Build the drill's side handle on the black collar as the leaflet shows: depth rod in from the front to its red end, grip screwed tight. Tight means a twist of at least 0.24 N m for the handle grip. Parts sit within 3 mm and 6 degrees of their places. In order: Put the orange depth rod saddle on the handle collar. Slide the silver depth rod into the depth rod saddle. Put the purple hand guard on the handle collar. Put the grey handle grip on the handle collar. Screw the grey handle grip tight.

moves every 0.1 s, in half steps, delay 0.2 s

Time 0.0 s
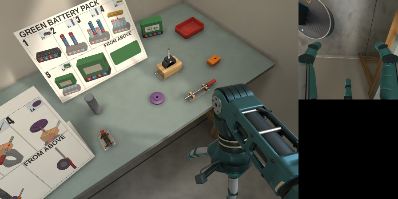C555 R532645288500600500491500600148t500416653i573542653m427542653e546562247

hold
R504498508503496500500t500506500i495497500m505497500
R511498519506488502500t500512500i490494500m510494500
R523494532510472503500i490494500m510494500
R540490543514454501500t500509500i491495500m509495500
R555490544513442500500t500506500i491495500m509495500
R562494532508438499500t500505500i491495500m509495500
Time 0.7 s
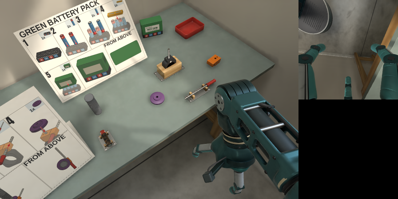C555 R535644293498600505477494597128t500427653i563536653m437536653e547561248

R556496519505448497500t500505500i491495500m509495500
R541502507501464496500t500507500i491495500m509495500
R522502502500482497500t500508500i490495500m509495500
R507502501500492497500t500508500i490494500m510494500
Rt500508500i490494500m510494500
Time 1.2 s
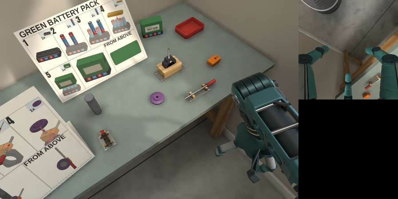C555 R548643299495599509437490577102t500437653i550529653m450529653e551565246

Rt500508500i490494500m510494500
Rt500508500i495497500m509495500
R501496498t500508500i495497500m505497500
R501484498t500511500m503498500e501490496
R500470500t500501499i496498499m503498499e501470498
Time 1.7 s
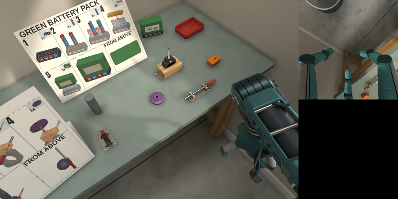C555 R549643300496600509436491576074t500449653i537522653m464521653e551566246

R499462502t500503499i493496498m506497498e500458500
R498466499t500504500i499499500m501500500e500462500
R501480498t500504500i498499500m502499500e500476500
Rt500504500i498499500m502499500e501492498
R500500500t500502500i502501500m498501500
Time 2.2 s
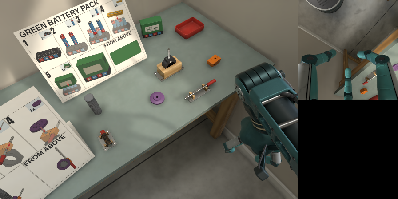C555 R549635300496600509436491576061t500457652i532519652m468518652e551559245

Rt500502500
hold
hold
B502500500
B509500501
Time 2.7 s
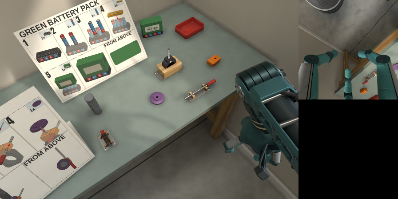C555 R549635299496600509436491576062t500460652i534519652m466519652e551558245

B518500501
B527500502
B535500502
B543500503
B551500503
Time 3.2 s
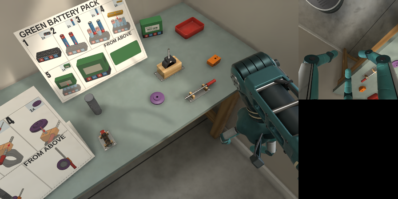C555 R547634307496599509436490576062t500460652i534520652m466520652e551558252

B557500504
B562500504
B565500505
B569500505
B571500505
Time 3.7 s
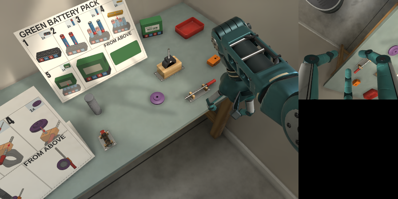C555 R543634336496600509435491575062t500460652i534520652m466520652e547558279

B572500505
B571501505
B570501505
B567500503
B563500502
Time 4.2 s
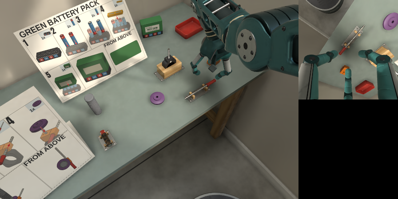C555 R536635374496600509433491574062t500460652i534520652m466520652e541558316

B558500503
B552500504
B545500503
B537500503
B529500502
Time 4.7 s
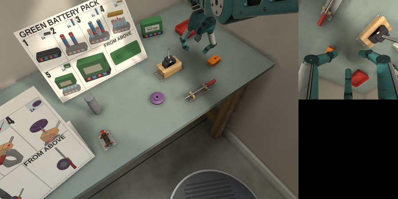C555 R530635405496600508433491573062t500460652i534520652m466520652e536558348

B520500501
B511500501
hold
hold
hold
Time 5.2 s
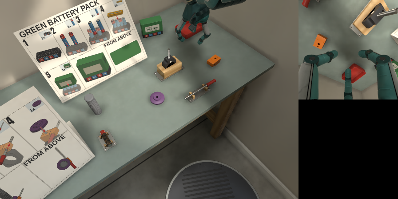C555 R528635416496600508432491573062t500460652i534520652m466520652e533558362

hold
hold
hold
R512506494498492499500
R528512484497484497500
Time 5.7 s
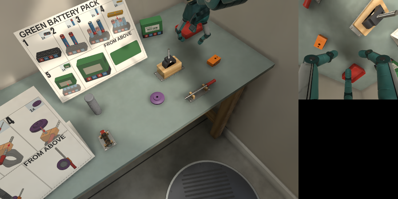C555 R528635416496600509432491573062t500460652i534520652m466520652e533558362

R551522469495470496500
R571530460494458495500
R577536452492452494500
R572534452492454494500
R551526462495464496500
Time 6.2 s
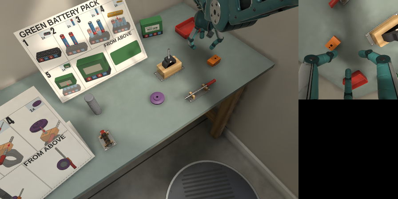C555 R540640409497600504416496554062t500460652i534520652m466520652e538567354

R531516474498476496500
R516508487
hold
R502500501500500500500
hold
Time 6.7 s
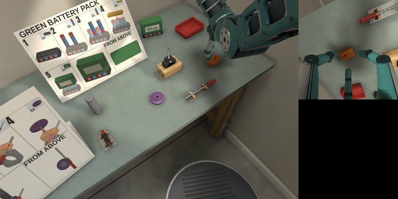C555 R550645401500600500405500533062t500460652i534520652m466520652e543577342

R500500500
hold
hold
R497500500
R497500500
hold
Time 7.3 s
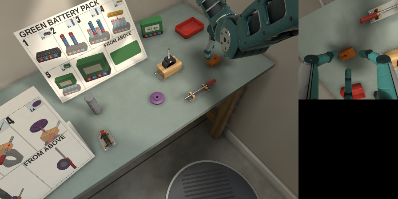C555 R550645401500600500405500532062t500460652i534520652m466520652e543577342

hold
hold
R499508502500502500500
R499520502500504500500
R497536503500506500500
R499546504500506500500
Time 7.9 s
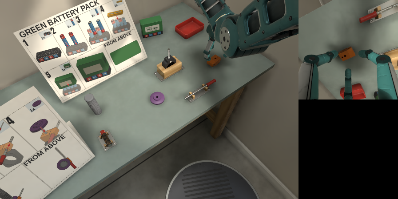C555 R550646401500600500406500533062t500460652i534520652m466520652e543577343

R500546503
R500538500
R500526497
R500514497
hold
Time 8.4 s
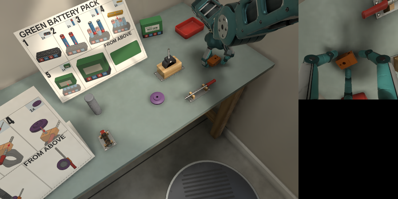C555 R550657402500600500407500536062t500460652i534520652m466520652e542573348

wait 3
Rt500505500i496498500m504498500
hold
Rt500505500
Rt500505500i496498500m504498500
Rt500505500i496498500m504498500
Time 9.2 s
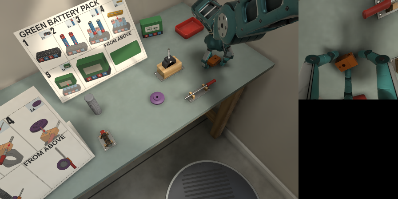C555 R550658402500600500407500536056t500464652i532518652m468518652e542573349

Rt500505500
Rt500505500i496498500m504498500
Rt500505500i496498500m504498500
Rt500505500
Rt500505500i496498500m504498500
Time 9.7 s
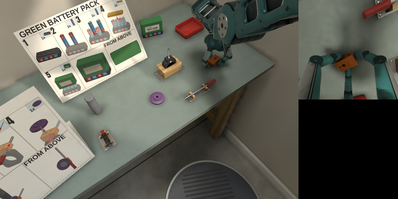C555 R550658402500600500407500536044t500471652i527516652m473515652e542573349

Rt500500501i496498500m499500500
Rt500499500
Rt500503499i498499499m503498499
Rt500507497i494497497m508495497
R499494502t500508497i493496497m510494497
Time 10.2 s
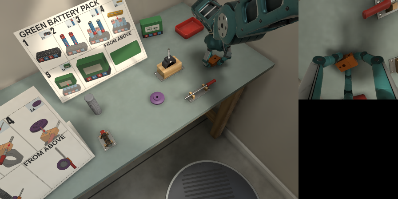C555 R550658402500600500407500536037t500475653i523513652m475514653e542573349

R502484501
R500466500502502501500
R499446502504506501500
R492438509509520502500
R482446519517540504500
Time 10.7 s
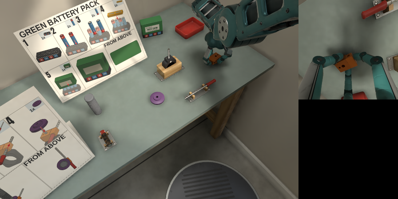C555 R550654402500600500407499537033t500476652i521512651m476514652e542575347

R476464527527558508500
R469482529532570511500
R468490531533580513500
R466492529529584518500
R467488525525584520500
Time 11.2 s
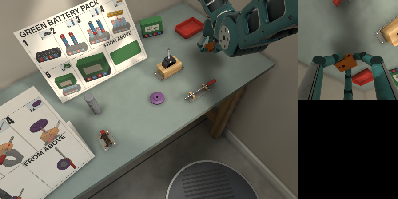C555 R545643408499598520429485569033t500476652i521512651m476514652e543577343

R467482519521586522500
R464478512517586524500
R465472508513586526500
R465468502509586528500
R463466496503588528500
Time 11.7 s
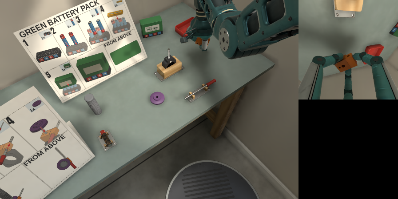C555 R535639414507592540502460592033t500476652i521512651m476514652e542577342

R462464493500586528500
R462462490497586529500
R462464487495586529500
R461466482490586528500
R460472476489586527500
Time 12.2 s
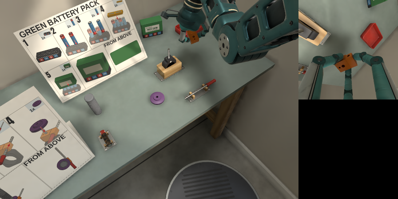C555 R525629413514593534574467558033t500476652i521512651m476514652e542579340

R457480471486586527500
R454490465482582526500
R453500460480578525500
R460506463484566520500
R470508471487546513500
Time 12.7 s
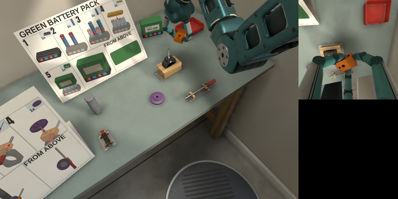C555 R515623407510598515599490496033t500476652i521512651m476514652e541582335

R480506484492526509500
hold
Ri495497498m509495496
hold
hold
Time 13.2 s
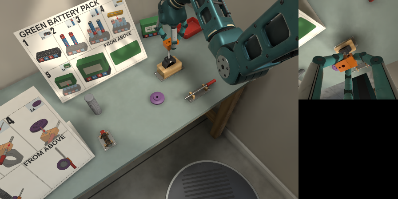C555 R506625399500600500589501454033t500476652i521512651m476514652e540584330

hold
R501500498
R503500500
hold
R500500500498500499500
R500500500
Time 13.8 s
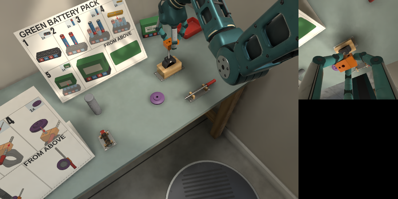C555 R507625399500600501589501454033t500476652i521512651m477514652e540584330

hold
hold
R498498499
R497498497500498500500
R497500497
R497504497499496502500
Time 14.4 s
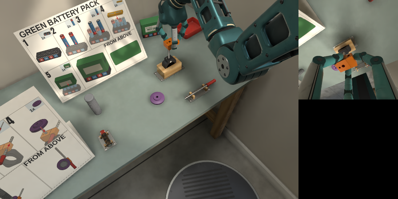C555 R507625399500600500589500454033t500476652i521512651m477514652e540584330

R497510497
R498514499
R500522500
R500530500
R500544500
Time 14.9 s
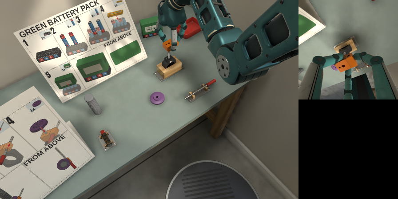C555 R506626399499600499590500456033t500476652i521512651m477514652e540584330

R500552500i496497498m510496496
R500548500
R500536500m510496496
R500524500502500501500i496497499m510496497
R500514500i496497499m510496497
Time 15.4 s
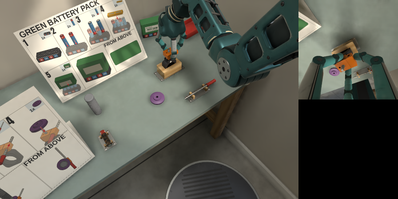C555 R506637399500600499590500456033t500476652i521512651m477513652e540584328

Ri496497499m510496497
Ri496497498m510496496
Ri496497498m510496496
Ri496497498m510496496
R500504500t500505499i497498499m507497498
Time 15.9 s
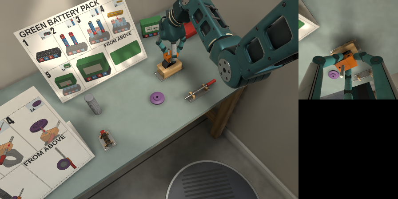C555 R506640399499600500590501456033t500476652i521512652m477513652e540585328

Rt500502500i499499500m503499500
Rt500499500i501500500m499500500
Rt500499500i501501500
Rt500498500i502501500m499501500
Rt500498500i502501500m498501500
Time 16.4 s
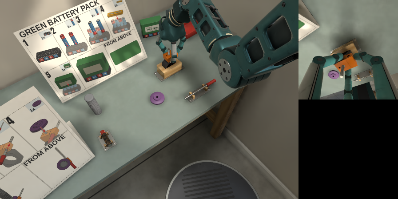C555 R506640399499600500590501456034t500476653i521512651m476514652e540585328

Rt500493499i505503500m495503500
Rt500488500i510506501m490506500
Rm492504500
Rm496502501
hold
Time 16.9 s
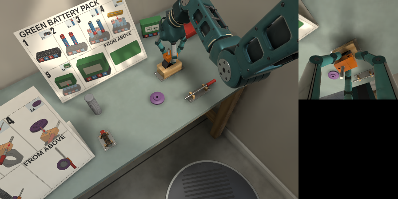C555 R506641399499600500590501456047t500468652i526515652m471517652e540585328

hold
hold
R500496500
R500490500
R503472500500502500500
R509454502500506500500
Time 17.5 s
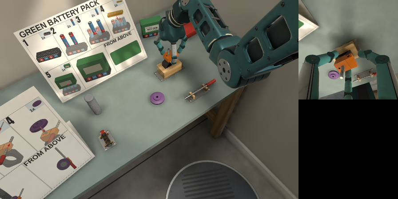C555 R506641399499600500590501456059t500462653i532519652m467519653e540585328

R532444502502516501500
R561450498503528503500
R589480479503540503500
R605512456502546501500
R601534432500542500500
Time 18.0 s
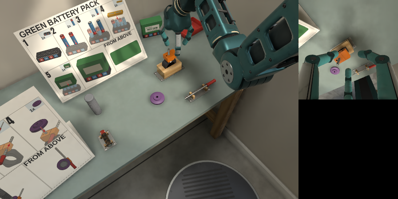C555 R512630399498600502584503446059t500462653i532519652m467519653e543586326

R588544416498534499500
R573550410495528496500
R560550410495526496500
R544536430497520495500
R527522457498512496500
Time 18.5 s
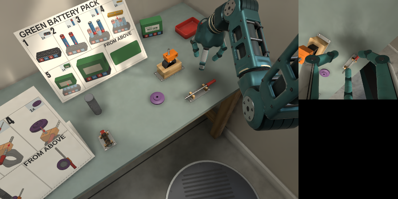C555 R537637382498600502560503420059t500462653i533519652m467519653e550591301

R512510482
hold
hold
hold
hold
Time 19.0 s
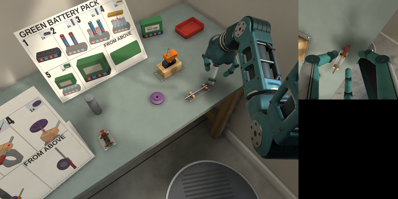C555 R544643371500600501552501414059t500462653i533519652m467519653e549591290

hold
R500502500t500506500i495497500m506497500
R500506503t500511500i491495500m511494500
R500510503t500512500i490494500m511493499
R499514504t500502500i498499500m503498499
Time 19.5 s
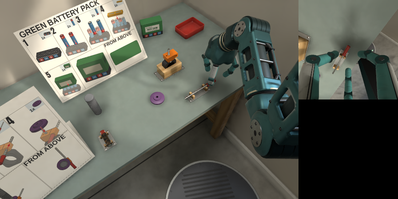C555 R543643371500600500552500415054t500465653i531518652m469518653e549591290

R499518504500498500500t500504499i495497499m505497498
R500518503t500503500i497498500m502499500
R502524504500498500500t500504499i496498499m504498499
R502532504t500503499i497498499m503498499
R502536501t500501500i499500500m500500501
